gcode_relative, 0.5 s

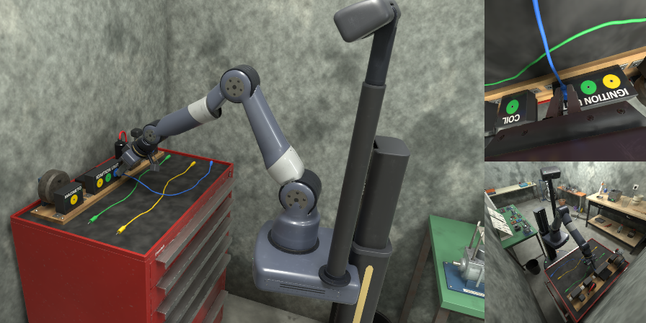R 680 -116 57, 62 -12 -77, 18 98 0, 10. Base. Camera 118 1097 695, 10 -91 -41, -99 -15 8

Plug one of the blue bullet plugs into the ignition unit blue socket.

G91 G1 X0.5 Y-0.5 Z0.0 A0.0 B0.1 C0.1 S32.3
